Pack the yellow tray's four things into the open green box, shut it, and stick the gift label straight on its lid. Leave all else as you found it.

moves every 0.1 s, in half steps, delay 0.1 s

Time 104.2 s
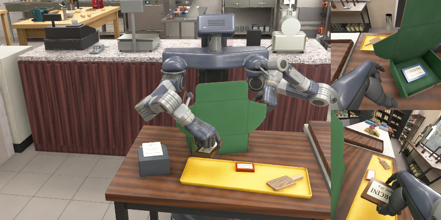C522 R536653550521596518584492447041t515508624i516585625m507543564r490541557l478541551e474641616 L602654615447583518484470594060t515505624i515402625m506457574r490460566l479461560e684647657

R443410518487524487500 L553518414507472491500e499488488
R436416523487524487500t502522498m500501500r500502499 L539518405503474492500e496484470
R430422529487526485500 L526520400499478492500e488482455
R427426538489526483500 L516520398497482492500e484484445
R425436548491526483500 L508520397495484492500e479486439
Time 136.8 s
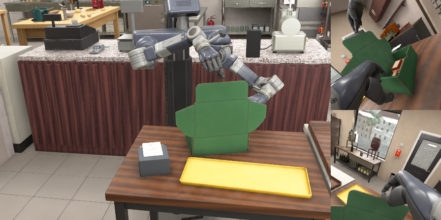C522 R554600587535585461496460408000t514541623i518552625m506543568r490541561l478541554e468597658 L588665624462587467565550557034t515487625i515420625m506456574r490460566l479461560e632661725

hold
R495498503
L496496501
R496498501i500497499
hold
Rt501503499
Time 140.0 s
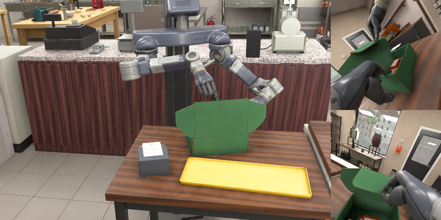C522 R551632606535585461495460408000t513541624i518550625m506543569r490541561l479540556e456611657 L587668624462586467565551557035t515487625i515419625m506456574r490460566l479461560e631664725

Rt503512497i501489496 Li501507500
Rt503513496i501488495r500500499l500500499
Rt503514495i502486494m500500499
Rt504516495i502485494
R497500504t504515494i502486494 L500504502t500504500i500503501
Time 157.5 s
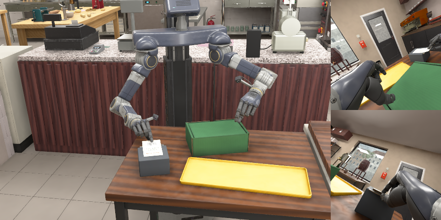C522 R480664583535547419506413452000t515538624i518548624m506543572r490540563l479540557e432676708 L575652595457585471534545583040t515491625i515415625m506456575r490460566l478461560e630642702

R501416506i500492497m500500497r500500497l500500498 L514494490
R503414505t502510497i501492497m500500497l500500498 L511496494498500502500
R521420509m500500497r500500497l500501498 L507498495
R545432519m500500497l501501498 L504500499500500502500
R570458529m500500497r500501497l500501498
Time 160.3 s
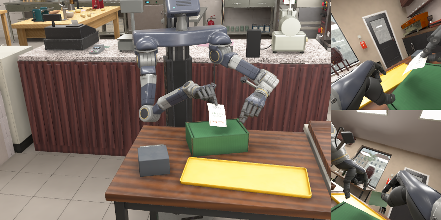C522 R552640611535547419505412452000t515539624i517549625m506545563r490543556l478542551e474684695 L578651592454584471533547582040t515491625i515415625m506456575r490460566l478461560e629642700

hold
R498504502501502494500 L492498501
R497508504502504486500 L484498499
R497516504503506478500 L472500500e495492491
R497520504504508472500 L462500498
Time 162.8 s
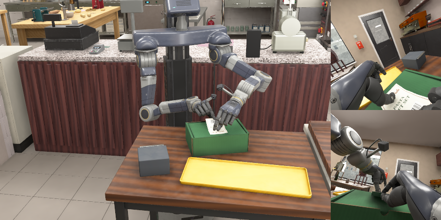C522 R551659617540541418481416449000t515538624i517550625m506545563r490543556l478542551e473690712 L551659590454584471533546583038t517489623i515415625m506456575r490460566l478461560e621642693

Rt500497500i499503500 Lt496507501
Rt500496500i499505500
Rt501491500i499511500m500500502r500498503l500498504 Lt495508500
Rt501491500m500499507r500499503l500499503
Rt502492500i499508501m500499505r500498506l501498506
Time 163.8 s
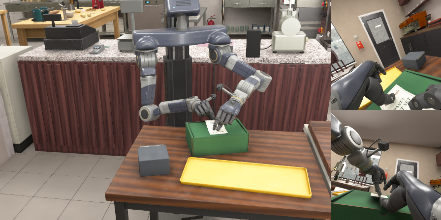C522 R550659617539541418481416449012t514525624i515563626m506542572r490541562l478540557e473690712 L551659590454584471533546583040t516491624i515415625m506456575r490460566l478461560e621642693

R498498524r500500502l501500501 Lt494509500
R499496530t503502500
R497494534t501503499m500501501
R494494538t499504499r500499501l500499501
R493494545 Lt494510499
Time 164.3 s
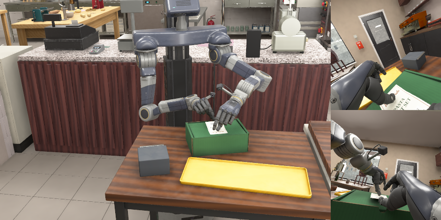C522 R550658623540540418481416450011t517527625i515563626m506543574r490541565l479540559e472691716 L551659591454584471533546582039t515490625i515415625m506456575r490460566l478461560e621642693

R493494543
R495494532t499501500
R497496516
R499500504
Lt495510498
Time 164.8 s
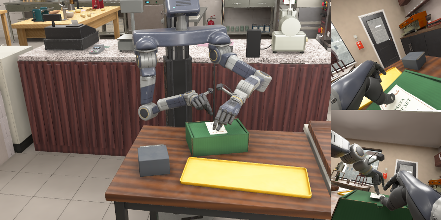C522 R549657633540541418481416449008t515530624i515563626m506544574r490540566l478539560e471692722 L551659590454584471532546582040t515491625i515415625m506456575r490460566l478461560e621642693

hold
hold
Lt494510499
hold
R500500498 Lt494509499
Lt495508499
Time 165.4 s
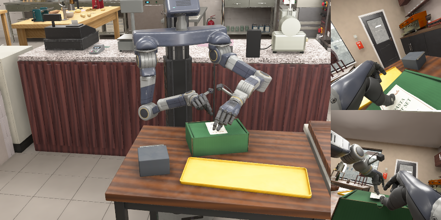C522 R549657633540541418481416449008t515530624i515563626m506544574r490540566l478539560e471692722 L551659590454584471532546583041t515492623i515415625m506456575r490460566l478461560e621642693

Lt496507499
Lt497506499
Lt498505500
R495496507t500492500i500508500 L498510500t498504500
R486490522t500483500i500517500 L498500502t499503500
R480482535t500476500i500524500 L496492512t499502500
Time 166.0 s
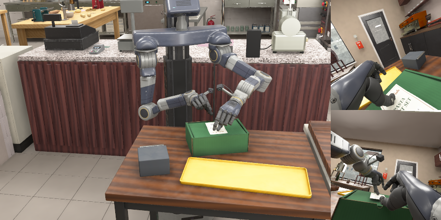C522 R549657634540541418481416449013t515527624i515567626m506544574r490540566l478539560e471692723 L551659590455584471533546583040t516491623i515415625m506456575r490460566l478461560e621642693

R475478543t500481500i499519500 L493486531t500501500e520494515
R471476540t500488500 L492492539t501500501e521498518
R469478531 L495508532t500499501e514508516
R468480521500500502500 L497520518
R467482515 L499518508t499499501
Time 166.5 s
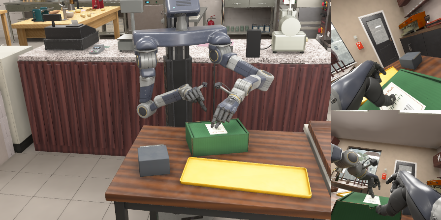C522 R541651643540541418481416449047t515504625i515589626m506544574r490540566l478539560e468692733 L550659597454584470533547582041t516492623i515415625m506456575r490460566l478461560e625642696

R468484513499500504500 L497516504t500501501
R466486511499498506500
R466486511499498506500 L496506501t499504501
R464486510499498506500 L495494505t498505501
R464486508499498508500 L492488523t498506501
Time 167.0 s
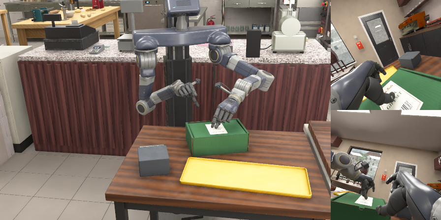C522 R532646646538543418486415449047t515504625i515589626m506544574r490540566l478539560e466691745 L550659598455584471533546582038t515489625i515415625m506456575r490460566l478461560e626643697

R464486508499498508500 L492488547t499506500
R464488510498496510500 L494500552t500501499e522506528
R462490508498496510500 L497516532t501499499
R465494504496498510500 L498520512
R473496502497498508500 L497518504
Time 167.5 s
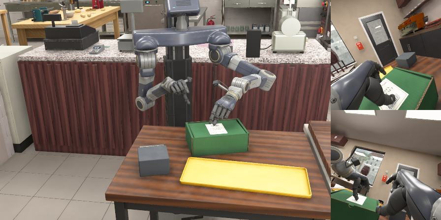C522 R523644648537545418494413450047t515504625i515589626m506544574r490540566l478539560e465688753 L549659607454584470532547582040t515491624i515415625m506456575r490460566l478461560e629644702

R484498499499498504500 L496516501
R492500499 L496514501t500503501
R496500499 L496502501
L496482499t500505501
L506464503t500506500
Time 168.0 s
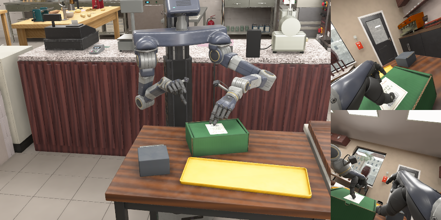C522 R520644648537545419498413451047t515504625i515589626m506544574r490540566l478539560e464687755 L549659607455584471533546582038t515489624i515415625m506456575r490460566l478461560e630644703

L527454510t500502500
L550454518t500499500e527478523
L571456524
L585460526
L589466526500502500500
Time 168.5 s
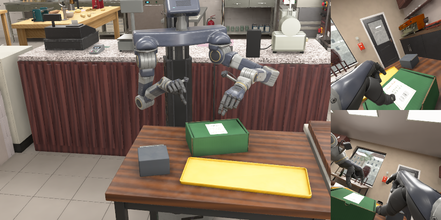C522 R520643648537545419497413451047t515504625i515589626m506544574r490540566l478539560e464688755 L561648611455584470533547582041t515492625i515415625m506456575r490460566l478461560e635640707

L579472525e522500540
L560480520e517496531
L535488512
L514494504
hold
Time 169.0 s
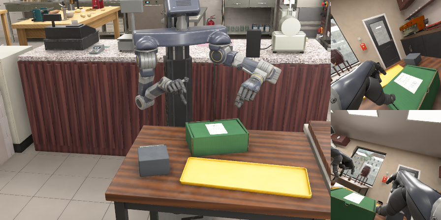C522 R520643648537545419497413451047t515504625i515589626m506544574r490540566l478539560e464688755 L578643615454584471533547582041t515492625i515415625m506456575r490460566l478461560e641640717

hold
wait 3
R497500504
hold
R497498504
hold
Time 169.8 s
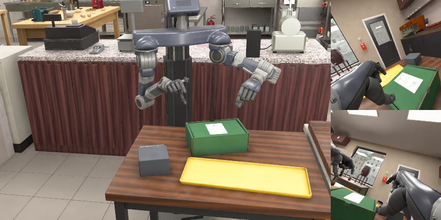C522 R520643648537545419497413451047t515504625i515589626m506544574r490540566l478539560e464687756 L578643615454584471533547582041t515492625i515415625m506456575r490460566l478461560e641640717

hold
hold
hold
hold
hold
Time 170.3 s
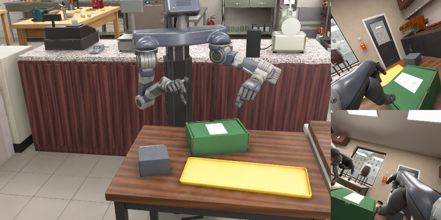C522 R520643648537545419497413451047t515504625i515589626m506544574r490540566l478539560e464687756 L578643615454584471533547582041t515492625i515415625m506456575r490460566l478461560e641640717

hold
hold
hold
hold
hold
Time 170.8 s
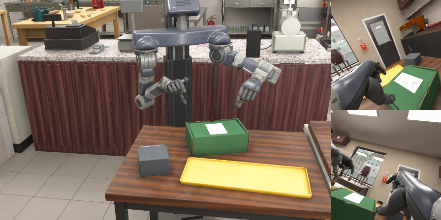C522 R520643648537545419497413451047t515504625i515589626m506544574r490540566l478539560e464687756 L578643615454584471533547582041t515492625i515415625m506456575r490460566l478461560e641640717

done
